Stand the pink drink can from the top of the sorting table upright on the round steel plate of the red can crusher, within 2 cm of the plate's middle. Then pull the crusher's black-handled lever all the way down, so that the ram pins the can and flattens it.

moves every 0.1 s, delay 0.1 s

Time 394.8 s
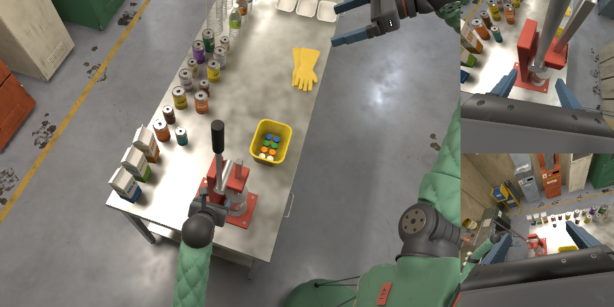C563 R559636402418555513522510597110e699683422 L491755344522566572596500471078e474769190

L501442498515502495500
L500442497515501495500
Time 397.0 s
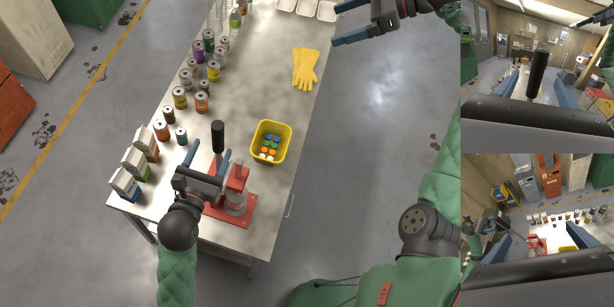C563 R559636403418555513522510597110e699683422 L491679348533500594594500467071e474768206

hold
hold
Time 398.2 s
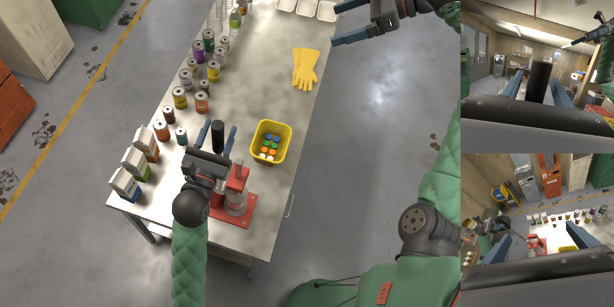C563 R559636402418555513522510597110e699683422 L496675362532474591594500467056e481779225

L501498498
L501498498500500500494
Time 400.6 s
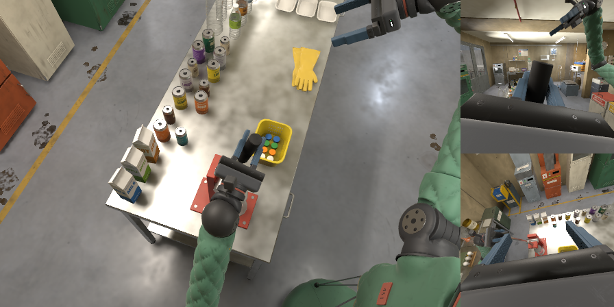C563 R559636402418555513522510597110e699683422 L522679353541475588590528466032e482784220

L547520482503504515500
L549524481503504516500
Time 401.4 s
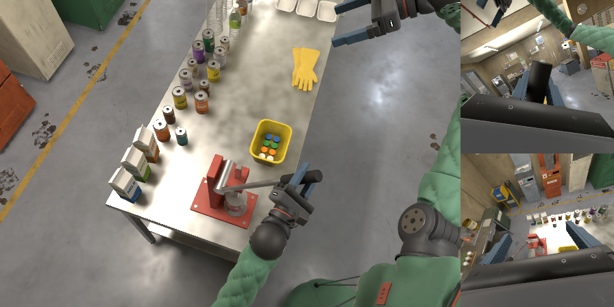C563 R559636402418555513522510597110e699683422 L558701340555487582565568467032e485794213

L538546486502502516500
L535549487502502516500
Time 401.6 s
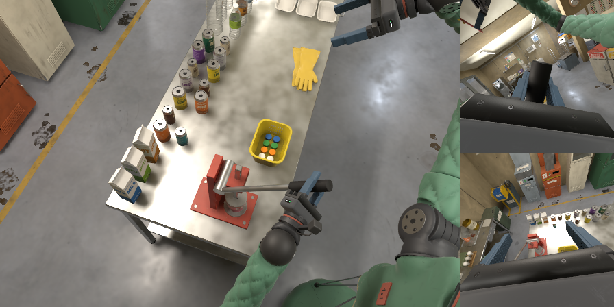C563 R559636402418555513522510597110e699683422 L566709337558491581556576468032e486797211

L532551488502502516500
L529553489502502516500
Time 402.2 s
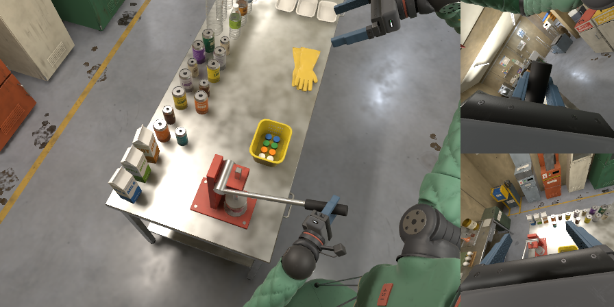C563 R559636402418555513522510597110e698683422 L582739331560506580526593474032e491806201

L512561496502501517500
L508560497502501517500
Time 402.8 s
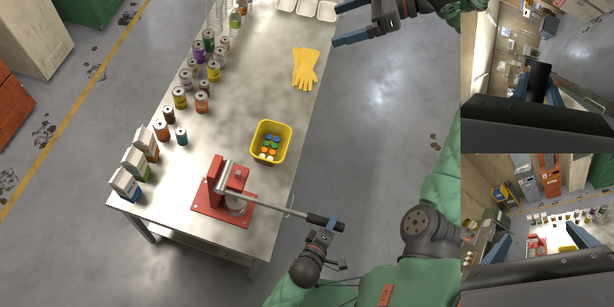C563 R559635402418555513522510597110e698683422 L588773329556520580491598481032e495813187

L492551503501499513500e503503485
L491545504500499512500
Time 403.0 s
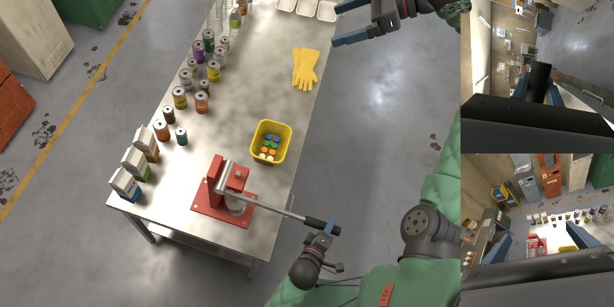C563 R559636402418555513522510597110e698683422 L587783329554524581482597483032e496814184

L491538504500499510500
L491533504500499508500
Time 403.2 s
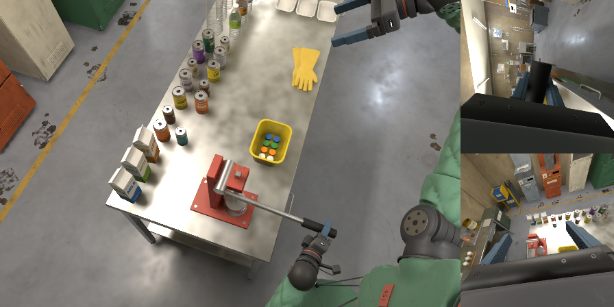C563 R559635402418555513522510597110e698683422 L586790330552527581475596485032e497814182

L490529505499499507500
L490526505499499506500
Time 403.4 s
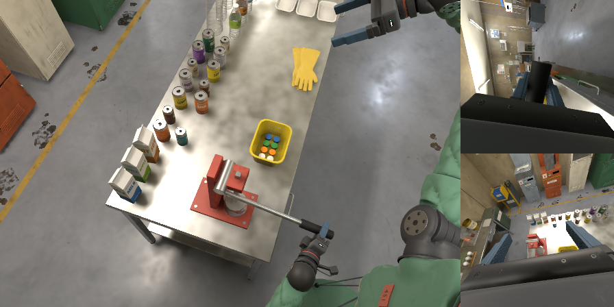C563 R559636402418555513522510597110e698683422 L585795330550528582470595486032e497815181

L490524505499499506500
L491522505499499505500
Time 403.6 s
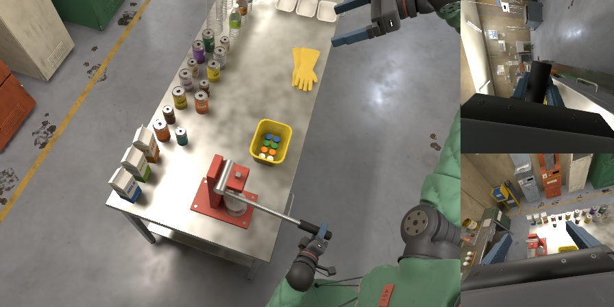C563 R559635402418555513522510597110e698683422 L585798330550529582467594487032e497814180

L492516504
L493512504499498502500
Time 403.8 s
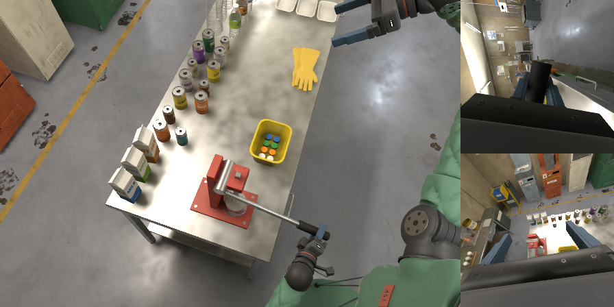C563 R559635402418555513522510597110e698683422 L584800330549530582465593487032e497814179

hold
hold
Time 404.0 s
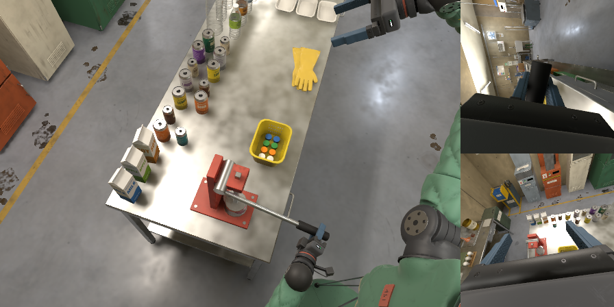C563 R559636402418555513522510597110e698683422 L584800330549530582465593487032e498815179

L500499499500500500500
hold
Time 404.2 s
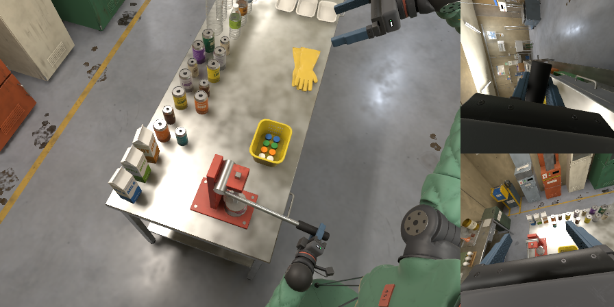C563 R559635402418555513522510597110e698683422 L584800330549529582465593487032e497815179

hold
hold
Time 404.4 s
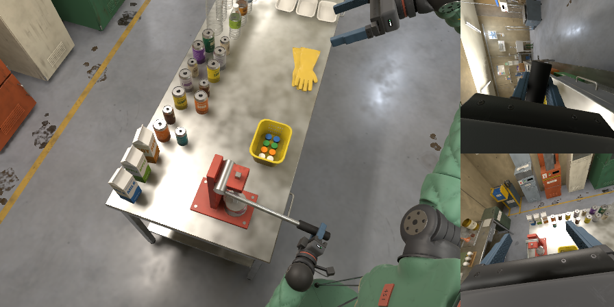C563 R558636403418555513522510597110e698683422 L584799330549529582466593487032e498815179

hold
L501499498500500500500
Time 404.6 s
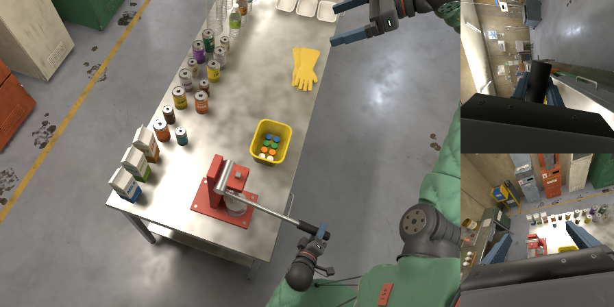C563 R558635402418555513522510597110e698683422 L584799330549529582466593487032e498815179

hold
hold
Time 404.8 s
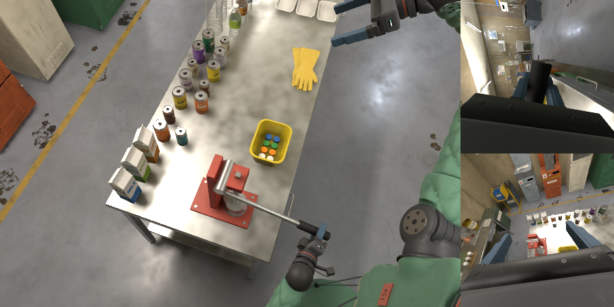C563 R559635402418555513522510597110e698683422 L585798330549529582467594487032e498815179

L501502498
hold
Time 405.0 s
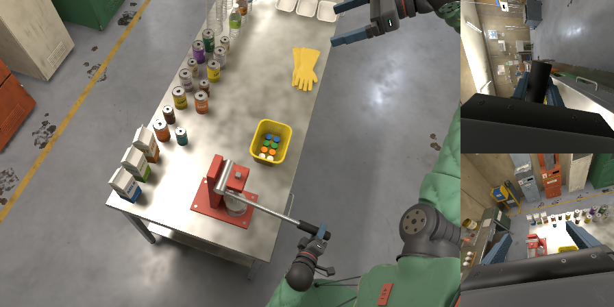C563 R558636403418555513522510597110e698683422 L585798330549529582467594487032e498816179

L501499498500500500500
hold
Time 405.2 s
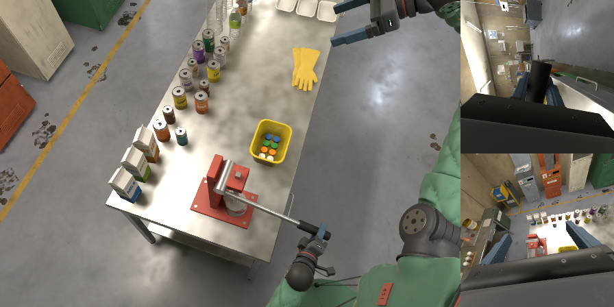C563 R559635402418555513522510597110e698683422 L585798330549529582467594487031e498816179

hold
hold
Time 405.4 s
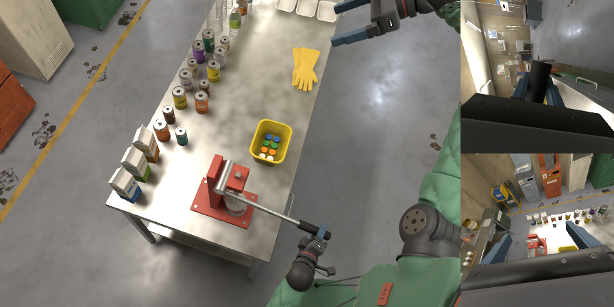C563 R559635402418555513522510597110e698683422 L585798330549529582468594487031e498816179

L501500498501500501534
hold
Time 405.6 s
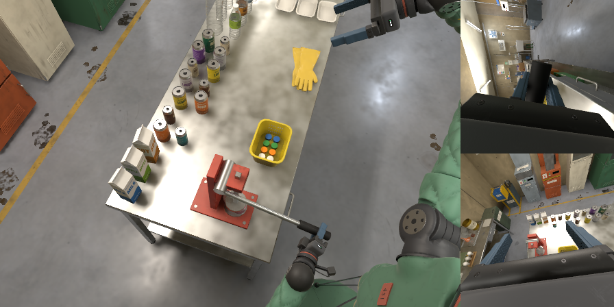C563 R559635402418555513522510597110e698683422 L585798330549529582468594487031e499816179

hold
hold
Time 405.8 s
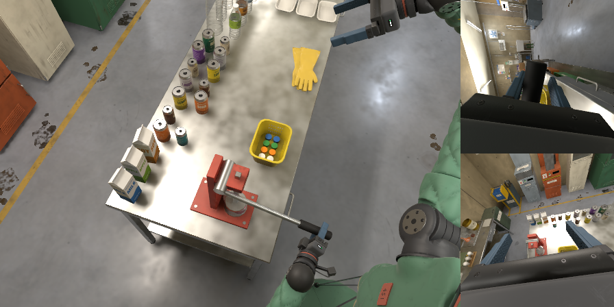C563 R559635402418555513522510597110e698683422 L585798330549528582468594487066e499816179

hold
L500501500
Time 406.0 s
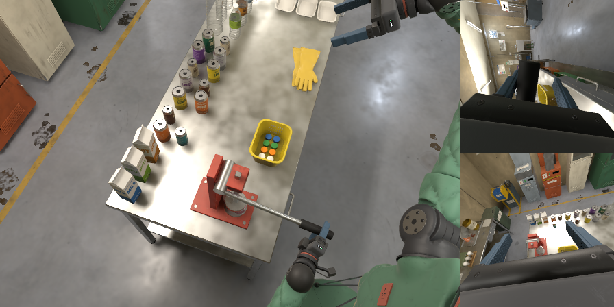C563 R559635402418555513522510597110e698683422 L585798330549528582467594487066e499816179

L497502498499500501500
L489506493498499503500
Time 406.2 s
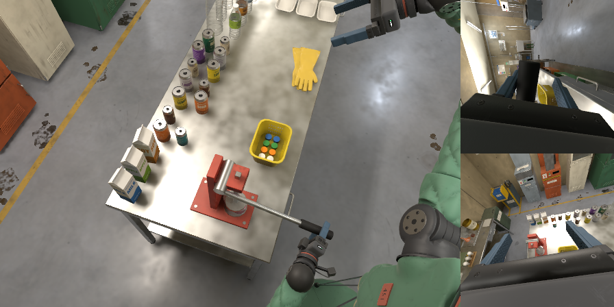C563 R559635402418555513522510597110e698683422 L585798330549529582467593487066e498816179

L481505486499499503500
L478494474
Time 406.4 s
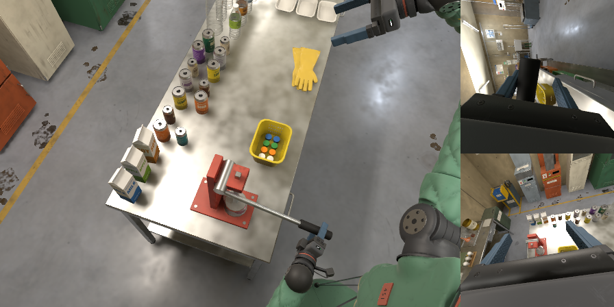C563 R559636403418555513522510597110e698683422 L581800327547531582464592485066e497813174

L479483466
L480479463
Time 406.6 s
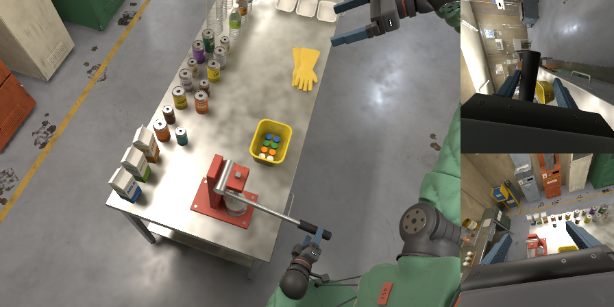C563 R558636402418555513522510597110e698682422 L576796320547531582464592485066e494806166

L482480466
L487484474e490466472
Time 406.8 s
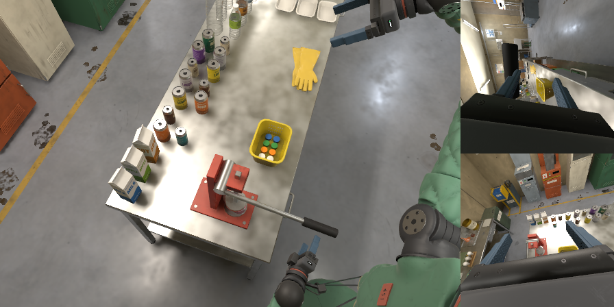C563 R558635402418555513522510597110e698683422 L571792312547531582464592485065e492798156

L493489484
L497495492
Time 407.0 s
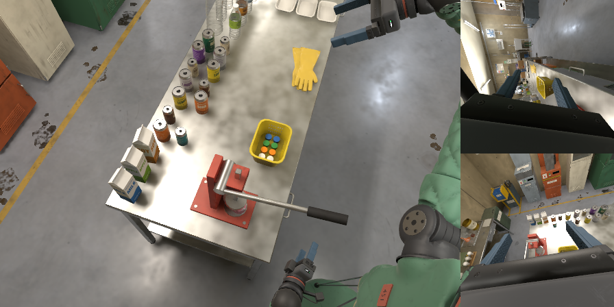C563 R559635402418555513522510597110e698683422 L569790309547531582464592485065e491793152

hold
L501499499
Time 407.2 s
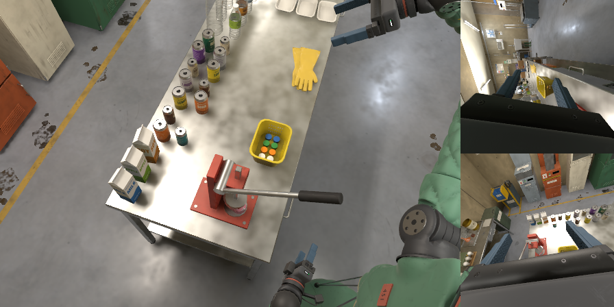C563 R559636403418555513522510597110e698683422 L569790308547531582464592485065e490792151

hold
hold
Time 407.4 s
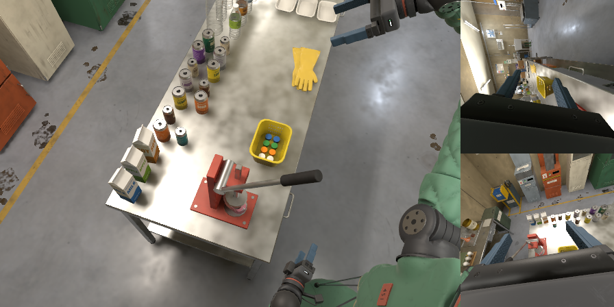C563 R558636402418555513522510597110e698683422 L569789309547531582464592485065e490792151

hold
hold
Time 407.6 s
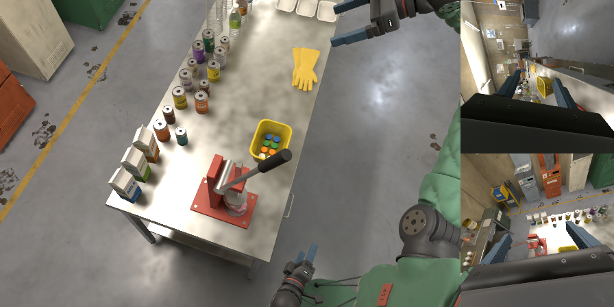C563 R558635402418555513522510597110e698683422 L569789308547531582464592485065e490792151

L501499499
hold
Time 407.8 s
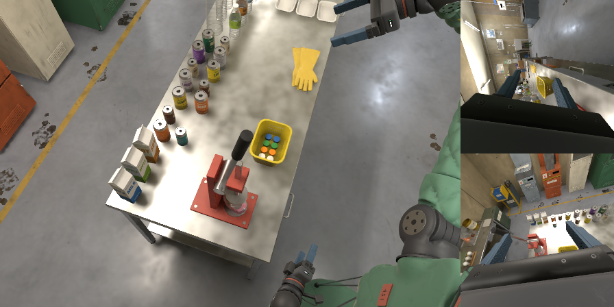C563 R559636402418555513522510597110e698683422 L569789308547531582464592485065e490792151

hold
hold
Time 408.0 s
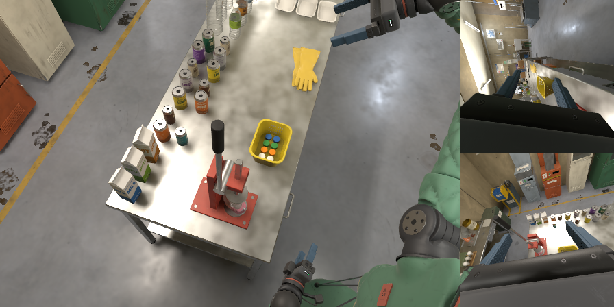C563 R559636402418555513522510597110e698683422 L569789308547531582464592485065e490792151

hold
hold
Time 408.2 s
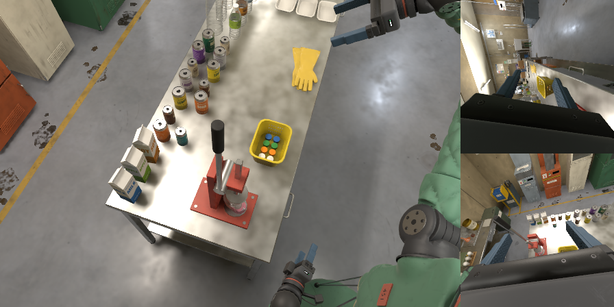C563 R559636402418555513522510597110e698683422 L569789308547531582464592485065e490792151

hold
hold
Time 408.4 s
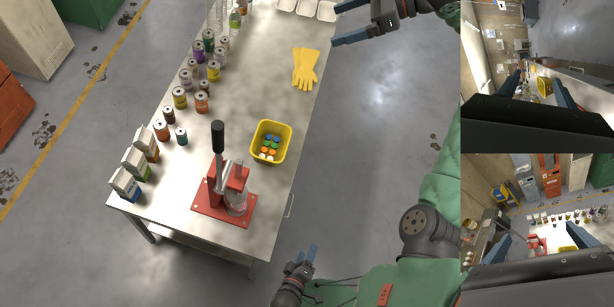C563 R559636402418555513522510597110e698683422 L569789308547531582464592485065e490792151

hold
hold
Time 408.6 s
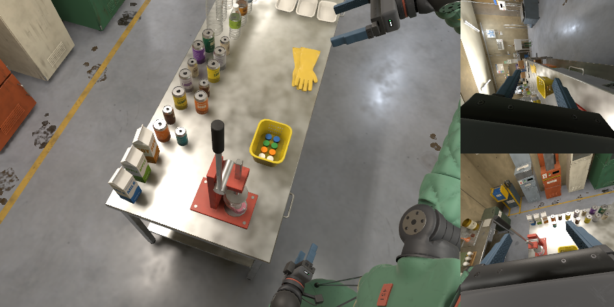C563 R559636402418555513522510597110e698683422 L569789308547531582464592485065e490792151

done
